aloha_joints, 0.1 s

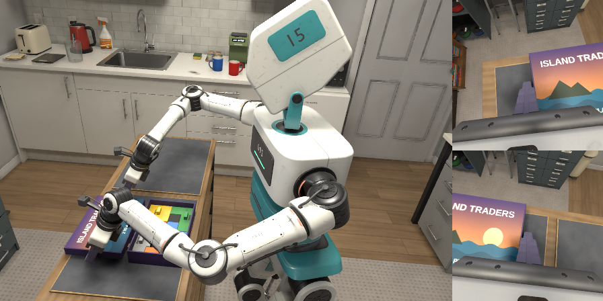R joints 92 43 -105 99 -117 69 79, 579 -241 39, 42 -12 -90, -27 -96 0, 0. L joints 70 11 -68 66 -130 76 35, 657 36 38, 42 -12 -90, -27 -96 0, 0. Torso joints 377. Base. Camera 441 796 854, -20 -83 -51, -98 20 5
[1.221, 0.192, -1.195, 1.149, -2.261, 1.318, 0.606, 0.00, 1.600, 0.752, -1.832, 1.722, -2.045, 1.212, 1.383, 0.00, 0.377, 0.000, 0.000, 0.000]

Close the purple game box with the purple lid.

[1.218, 0.193, -1.196, 1.150, -2.264, 1.314, 0.607, 0.00, 1.595, 0.749, -1.833, 1.720, -2.049, 1.208, 1.385, 0.00, 0.377, 0.000, 0.000, 0.000]
